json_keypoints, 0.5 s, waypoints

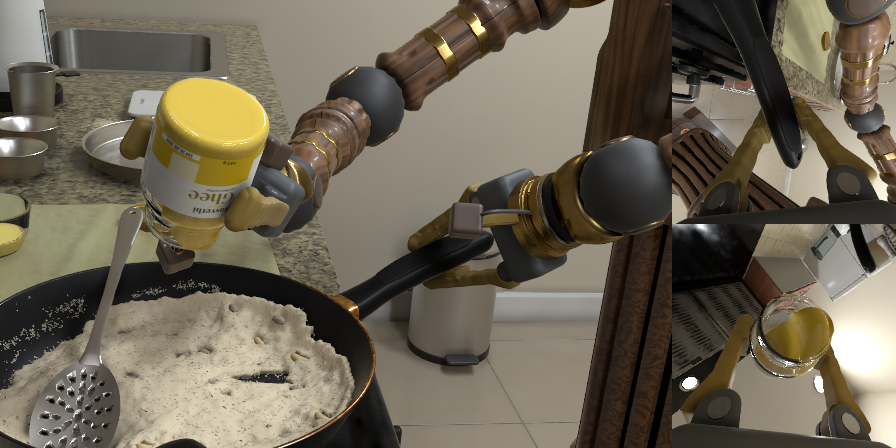R 727 -198 218, 86 35 36, -20 90 -38, 73. L 457 -159 88, -9 -82 -57, -4 -57 82, 19. Camera 1146 225 415, -76 -55 -36, -61 79 7
{"right": {"points": [623.4, -240.3, 174.3, 736.7, -240.5, 235.6, 717.5, -156.2, 200.0]}, "left": {"points": [468.8, -61.4, 155.8, 456.6, -170.4, 103.4, 458.2, -148.5, 71.8]}}

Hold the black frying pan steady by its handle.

{"right": {"points": [622.6, -240.7, 176.2, 734.8, -236.6, 235.7, 717.7, -161.1, 203.9]}, "left": {"points": [468.9, -61.8, 156.8, 457.1, -164.6, 95.2, 458.0, -153.0, 78.9]}}
